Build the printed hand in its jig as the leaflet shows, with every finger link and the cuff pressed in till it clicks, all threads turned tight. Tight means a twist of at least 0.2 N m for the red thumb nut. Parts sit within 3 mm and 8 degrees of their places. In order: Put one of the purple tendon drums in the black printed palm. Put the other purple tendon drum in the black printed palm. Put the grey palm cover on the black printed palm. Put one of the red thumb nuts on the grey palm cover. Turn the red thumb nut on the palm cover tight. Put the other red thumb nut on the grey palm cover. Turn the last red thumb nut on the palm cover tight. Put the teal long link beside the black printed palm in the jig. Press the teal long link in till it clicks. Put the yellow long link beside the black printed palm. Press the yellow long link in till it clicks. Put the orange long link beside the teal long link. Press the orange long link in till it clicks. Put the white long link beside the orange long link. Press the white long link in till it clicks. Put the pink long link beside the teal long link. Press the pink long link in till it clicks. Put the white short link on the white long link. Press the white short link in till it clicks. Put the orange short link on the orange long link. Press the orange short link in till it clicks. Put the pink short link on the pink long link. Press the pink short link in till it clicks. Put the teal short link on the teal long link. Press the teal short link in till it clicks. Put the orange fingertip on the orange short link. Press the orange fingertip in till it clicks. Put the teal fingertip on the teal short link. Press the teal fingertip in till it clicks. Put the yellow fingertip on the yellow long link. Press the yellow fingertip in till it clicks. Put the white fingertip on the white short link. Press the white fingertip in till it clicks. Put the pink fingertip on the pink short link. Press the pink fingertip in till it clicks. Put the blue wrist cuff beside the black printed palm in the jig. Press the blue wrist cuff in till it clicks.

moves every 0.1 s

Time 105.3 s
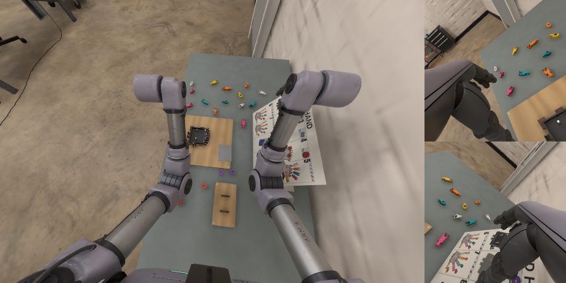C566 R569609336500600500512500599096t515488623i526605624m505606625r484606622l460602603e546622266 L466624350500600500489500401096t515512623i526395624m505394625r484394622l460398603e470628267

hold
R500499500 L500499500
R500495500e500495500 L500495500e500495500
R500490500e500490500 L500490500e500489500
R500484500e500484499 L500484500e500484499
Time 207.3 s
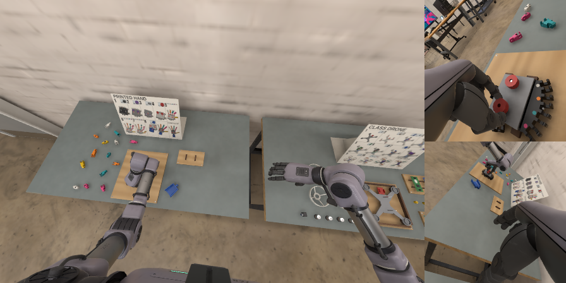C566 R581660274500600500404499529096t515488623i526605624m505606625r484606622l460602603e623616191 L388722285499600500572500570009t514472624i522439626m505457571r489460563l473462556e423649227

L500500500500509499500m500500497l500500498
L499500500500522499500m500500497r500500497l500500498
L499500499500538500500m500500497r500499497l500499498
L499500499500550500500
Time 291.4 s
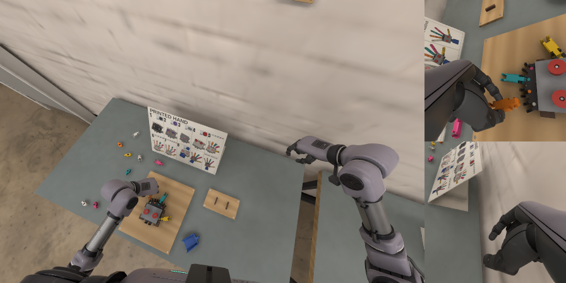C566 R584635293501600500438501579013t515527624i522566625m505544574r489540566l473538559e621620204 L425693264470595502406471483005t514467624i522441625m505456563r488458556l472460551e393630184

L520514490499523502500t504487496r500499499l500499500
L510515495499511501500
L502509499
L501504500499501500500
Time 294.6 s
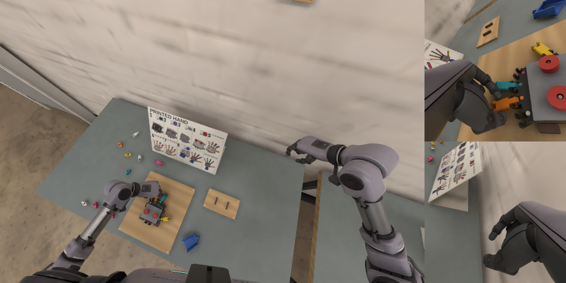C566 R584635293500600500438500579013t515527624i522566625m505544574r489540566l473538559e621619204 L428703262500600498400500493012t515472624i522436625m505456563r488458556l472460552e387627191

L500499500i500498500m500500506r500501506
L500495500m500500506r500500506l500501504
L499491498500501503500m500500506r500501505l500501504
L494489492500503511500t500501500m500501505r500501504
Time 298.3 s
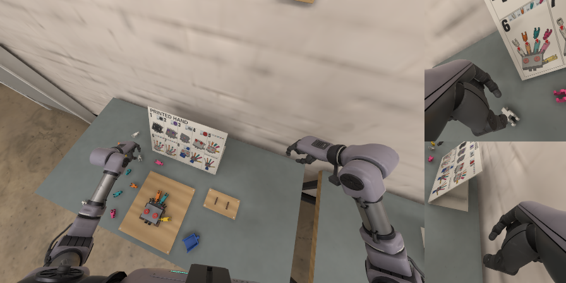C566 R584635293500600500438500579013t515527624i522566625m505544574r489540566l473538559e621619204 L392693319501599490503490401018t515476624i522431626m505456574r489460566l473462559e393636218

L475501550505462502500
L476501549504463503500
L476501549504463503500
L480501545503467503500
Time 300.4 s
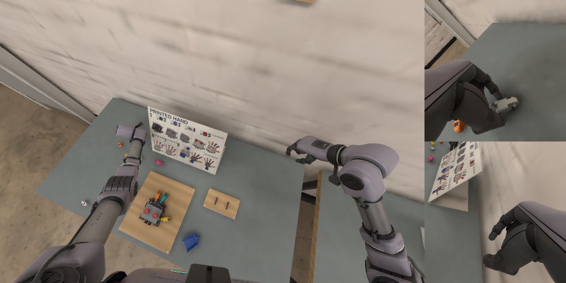C566 R584635293500600500438500579013t515527624i522566625m505544574r489540566l473538559e621619204 L376705352500600500578500438011t515472624i522436626m505456574r489460566l473462559e420633263

Li499506500
Lt500497501i499506500
Lt500501500i500503499
Lt501495499i500506498m500500499r500500499
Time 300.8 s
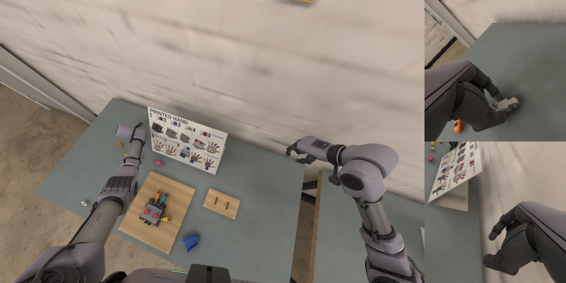C566 R584635293500600500438500579013t515527624i522566625m505544574r489540566l473538559e621619204 L375705352500600500578500438007t515471625i521441626m505456574r489460566l473462559e420633263

Lt501489497i499510496m500500497r500500497l500500497
L500499500t502484495i499513495
L500489500t502486496m500500497r500500497
L500479498500501500500t503486496i499514495m500500497r500500497l500500498
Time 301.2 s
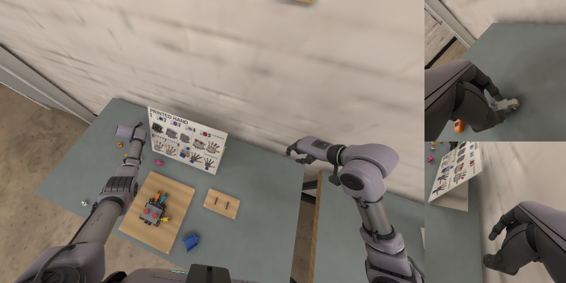C566 R584635293500600500438500579013t515527624i522566625m505544574r489540566l473538559e621619204 L376703352500600500579500438005t514468624i521442626m505456571r489460563l473462557e419633262

L504472490499507499500i499515494m500500497l500500498
L510472480498515498500m500500497r500500497l500500498
L518479468497524498500m500500497r500499497l500500498
L523489459495532498500
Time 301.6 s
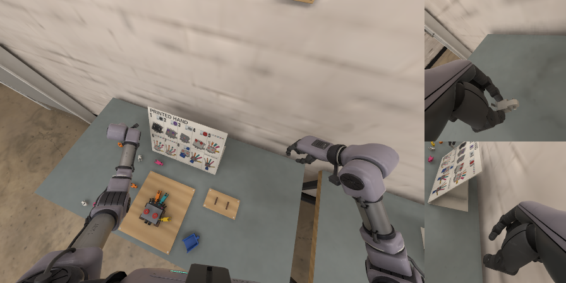C566 R584635294500600500438500579013t515527624i522566625m505544574r489540566l473538559e621619204 L380692345501600498565498424005t514469624i521442625m505456568r489460559l473462554e412639247

L527496454494536498500m500500497r500499498l500499498
L528497453494538498500
L529498451494539498500i499514495m500500497r500499498l500499498
L529499452493538499500
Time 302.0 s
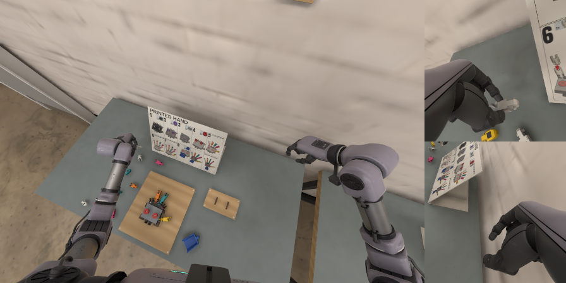C566 R584635293500600500438500579013t515527624i522566625m505544574r489540566l473538559e621619204 L391691325498599490517490402005t514469624i521442625m505456564r488459557l473461552e399639224

L529499451493539500500
L529498451494538501500t504486496m500499499r500499499l500499499
L529498449494539502500
L530499450494538502500
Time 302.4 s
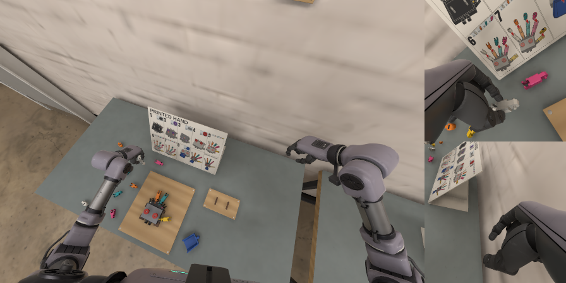C566 R584635293500600500438500579013t515527624i522566625m505544574r489540566l473538559e621619204 L401690307489598485470482406005t514469624i521442626m505455563r488458556l472461551e389633209

L530499450495538503500
L529499451496537503500
L526499455496534503500
L522499462497530503500
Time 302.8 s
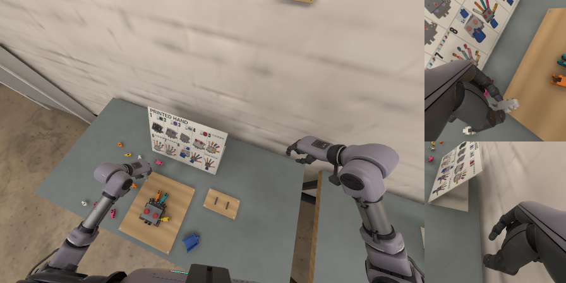C566 R584635293500600500438500579013t515527624i522566625m505544574r489540566l473538559e621619204 L414689284475596489424473440005t514469624i521442626m505455563r488457555l472460551e387629198

L516499474498521503500
L509500483499512502500
L504500492499506500500
L500500498499502500500
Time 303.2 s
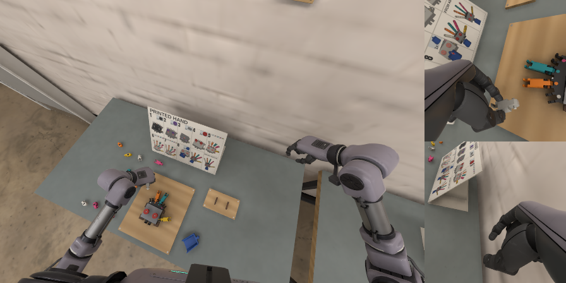C566 R584635293500600500438500579013t515527624i522566625m505544574r489540566l473538559e621619204 L419689276470595494414470458005t514469624i521442626m505455563r488457555l472460551e390630193

hold
hold
hold
L500500500
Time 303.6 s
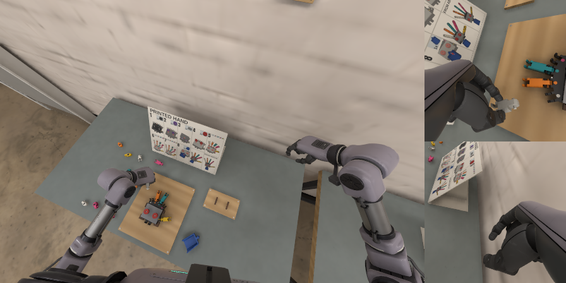C566 R584635293500600500438500579013t515527624i522566625m505544574r489540566l473538559e621619204 L418689276470595494414470459005t514469624i521442626m505455563r488457555l472460551e390631194

B495501497
B483504488
B468507476
B456510467
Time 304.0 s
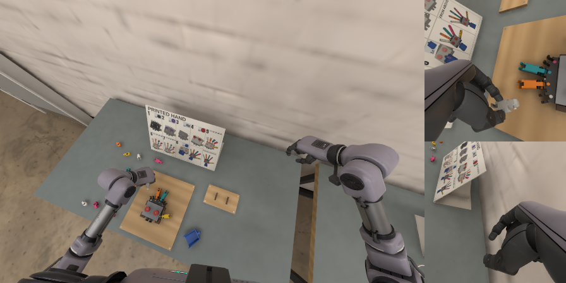C566 R584635294500600500438500579013t515527624i522566625m505544574r489540566l473538559e621620208 L418689276470595494414470459005t514469624i521442626m505455563r488457555l472460551e391631195

B451512464
B455511467
B468508476
B487503490
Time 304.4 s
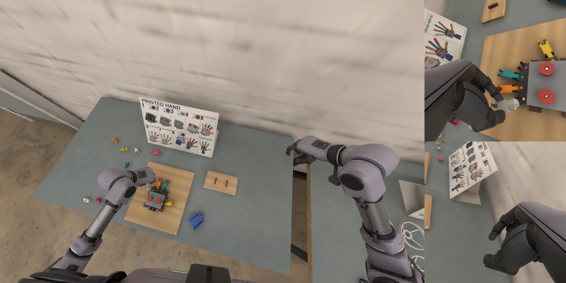C566 R584635293500600500438500579013t515527624i522566625m505544574r489540566l473538559e621619206 L418689275470595493414470459005t514469624i521442626m505455563r488457555l472460551e391631194

hold
hold
hold
hold
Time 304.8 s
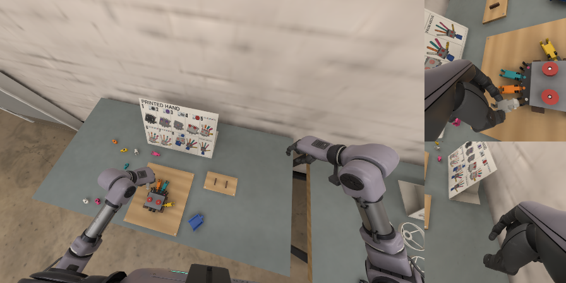C566 R584635293500600500438500579013t515527624i522566625m505544574r489540566l473538559e621619204 L418689276470595494414470459005t514469624i521442626m505455563r488457555l472460551e390631194

hold
hold
hold
L500509500
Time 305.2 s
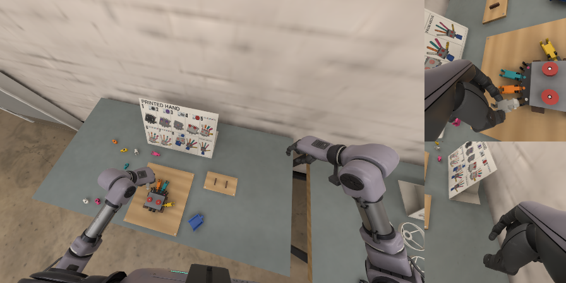C566 R584635293500600500438500579013t515527624i522566625m505544574r489540566l473538559e621619204 L418689276470595494414470459005t514469624i521442626m505455563r488457555l472460551e390631194

L500517500
L501521500
L501519501
L501512501
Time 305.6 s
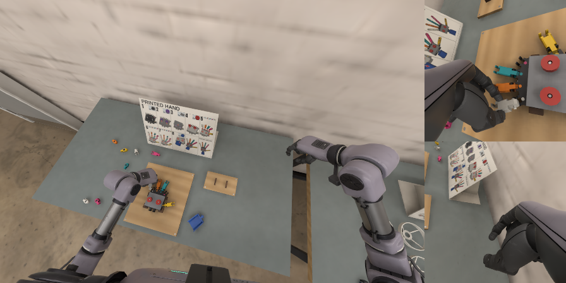C566 R584635293500600500438500579013t515527624i522566625m505544574r489540566l473538559e621619204 L419697276470595493414470459005t514469624i521442626m505455563r488457555l472460551e397635193

hold
hold
hold
L501503500500499499500
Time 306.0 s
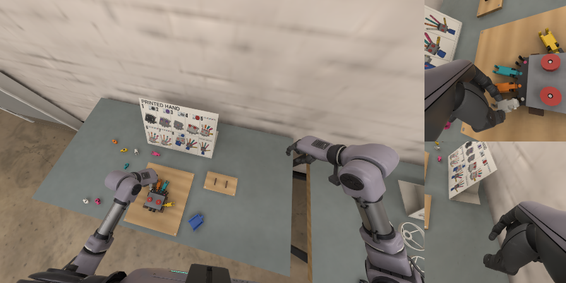C566 R584635293500600500438500579013t515527624i522566625m505544574r489540566l473538559e621619204 L419697276470595494414470459005t514469624i521442626m505455563r488457555l472460551e398636193

L502506500501497498500
L501505500
L501503500
L501501501500500499500
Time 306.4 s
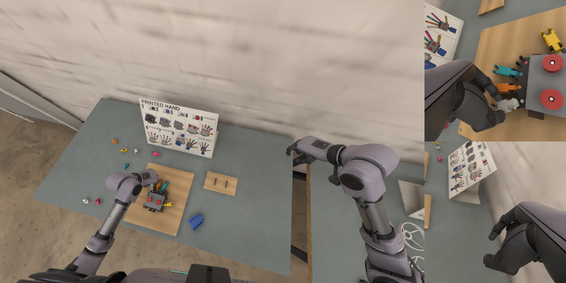C566 R584635293500600500438500579013t515527624i522566625m505544574r489540566l473538559e621619204 L419699276472596494415472456005t514469624i521442626m505455563r488457555l472460551e399636192

L502501501500500497500
L499502500502500491500t505485495
L496503499503500485500
L494503498503500483500
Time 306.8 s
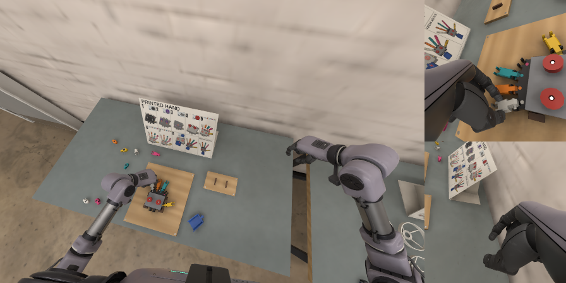C566 R584635293500600500438500579013t515527624i522566625m505544574r489540566l473538559e621619204 L419700276486599496411486456005t515469624i521442626m505455563r488457555l472460551e391631193

L495504499503500483500
L496506499502500487500
L497505500502500493500
L500503500501500497500t503486496i499515494
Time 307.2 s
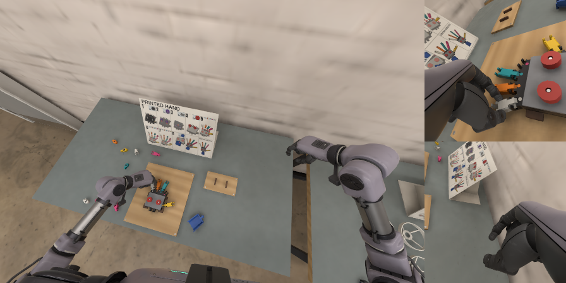C566 R584635293500600500438500579013t515527624i522566625m505544574r489540566l473538559e621619204 L418702276501600499410501456005t515469624i521442626m505455563r488457555l472460551e381622195

hold
L500500500
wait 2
Lt502492498i499508497
Lt500499500i500501500
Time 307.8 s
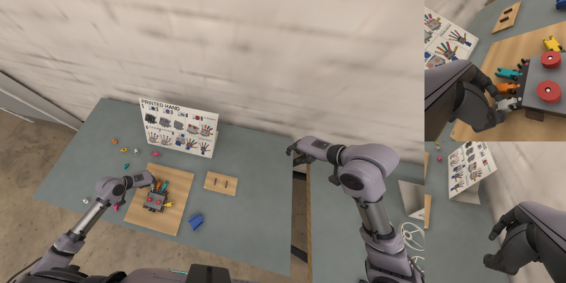C566 R584635293500600500438500579013t515527624i522566625m505544574r489540566l473538559e621619204 L418702276502600499410501456006t515469624i521442626m505455563r488457555l472460551e381622195

Lt500501500i500499500
hold
Lt500501500i500499500
hold
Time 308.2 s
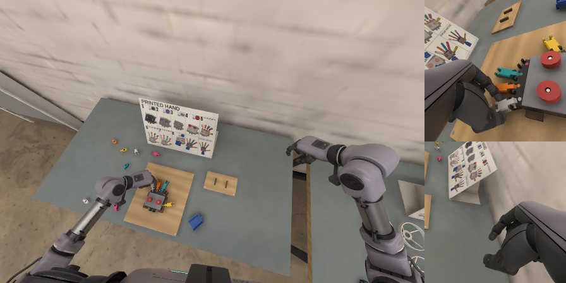C566 R584635293500600500438500579013t515527624i522566625m505544574r489540566l473538559e621619204 L418702276502600499410501456009t515471624i522440626m505455563r488457555l472460551e381622195

Lt500504500i500496500
Lt501505500i501493499m500501505r500502504l500501504
Li501494499m500501506r500501505
Lt500501500m500500506r500500507l500501504
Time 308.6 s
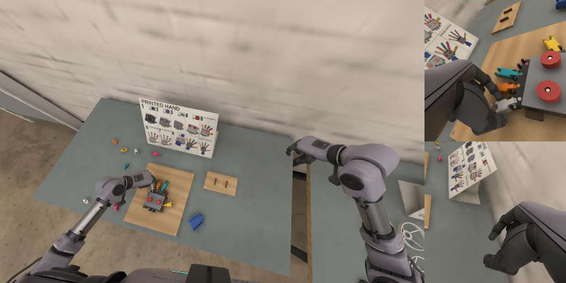C566 R584635293500600500438500579013t515527624i522566625m505544574r489540566l473538559e621619204 L418702276502600499410501456014t515475624i522436625m505456566r488459559l473461554e381622195

L500498500t500499500m500500506r500501506l500501505
L500493499t499498500i500497501m500500505r500501505
L499489496498501505500t500498500m500501504r500502503l500501504
L497489489494503513500
